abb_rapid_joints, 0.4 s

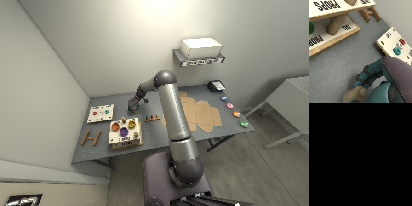R joints -6 60 10 74 35 55 -118, 559 221 48, 0 0 -100, -28 96 0, 19, tips 14 28 124, 24 62 126, 6 62 125, -10 40 62, -21 39 56. Torso joints 727. Base. Camera 19 141 787, 62 -11 -78, -17 -98 0
MoveAbsJ [-5.9,60.0,10.1,74.3,34.9,55.0,-118.0], vmax, fine, tool0;
g_MoveTo 19.0;
Set_thumb [14.5,27.7,124.3];
Set_index [23.7,61.6,125.6];
Set_middle [5.8,61.8,125.4];
Set_ring [-10.0,39.8,62.2];
Set_little [-20.9,39.4,56.1];
Set_torso [726.9];
Set_base [0.0,0.0,0.0];

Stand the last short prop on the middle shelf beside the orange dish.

MoveAbsJ [-10.0,50.8,9.7,73.8,33.1,64.0,-113.2], vmax, fine, tool0;
g_MoveTo 4.0;
Set_thumb [16.5,41.7,120.8];
Set_index [22.8,53.6,123.6];
Set_middle [6.0,56.2,122.9];
Set_ring [-9.9,40.3,58.0];
Set_little [-21.0,39.7,53.3];
Set_torso [725.9];
Set_base [0.0,0.1,0.0];
